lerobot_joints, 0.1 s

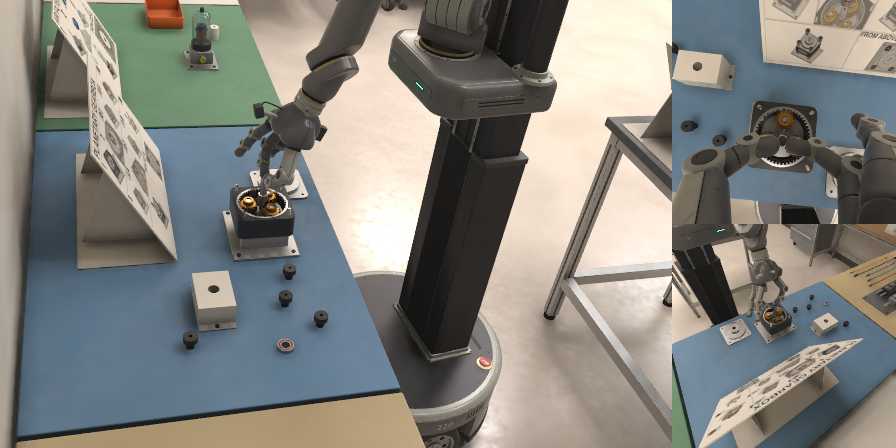R joints -40 34 -22 139 0 -14 124, 497 107 148, 41 -2 -91, -5 -100 0, 7, tips 0 -17 158, 30 96 176, 0 12 160, -30 107 171. Torso joints 885. Base. Camera 960 1364 1044, -37 -72 -59, -92 37 12
{"j1.pos": -40.3, "j2.pos": 33.6, "j3.pos": -21.7, "j4.pos": 138.7, "j5.pos": 0.4, "j6.pos": -14.4, "j7.pos": 124.1, "grip.pos": 4, "thumb_x.pos": 0.0, "thumb_y.pos": -17.4, "thumb_z.pos": 158.5, "index_x.pos": 30.3, "index_y.pos": 95.5, "index_z.pos": 175.7, "middle_x.pos": 0.0, "middle_y.pos": 12.4, "middle_z.pos": 160.4, "ring_x.pos": -30.3, "ring_y.pos": 106.6, "ring_z.pos": 171.2, "t1.pos": 884.7, "forward.pos": 0.0, "left.pos": 0.0, "turn_left.pos": 0.0}

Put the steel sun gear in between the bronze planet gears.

{"j1.pos": -39.9, "j2.pos": 34.7, "j3.pos": -21.2, "j4.pos": 138.5, "j5.pos": 0.8, "j6.pos": -15.3, "j7.pos": 124.4, "grip.pos": 0, "thumb_x.pos": 0.0, "thumb_y.pos": -8.2, "thumb_z.pos": 152.5, "index_x.pos": 30.3, "index_y.pos": 95.2, "index_z.pos": 175.9, "middle_x.pos": 0.0, "middle_y.pos": -3.2, "middle_z.pos": 151.2, "ring_x.pos": -30.3, "ring_y.pos": 108.3, "ring_z.pos": 170.4, "t1.pos": 884.8, "forward.pos": 0.0, "left.pos": 0.0, "turn_left.pos": 0.0}
